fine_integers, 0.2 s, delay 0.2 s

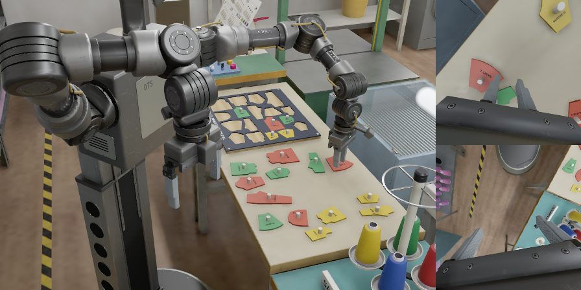R 439 -295 435, 0 0 -100, 13 99 0, 110. L 483 483 60, 0 0 -100, -12 -99 0, 32. Base. Camera 910 -931 1033, -46 71 -54, 84 54 -1
43886,-29497,43470,-2071,-31314,-2,11000,48299,48278,5959,31362,-1817,-60,3228,0,0,0

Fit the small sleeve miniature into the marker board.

43878,-29492,43452,-2074,-31308,-13,11000,57326,43429,5893,31380,-1822,23,3228,-3,0,1
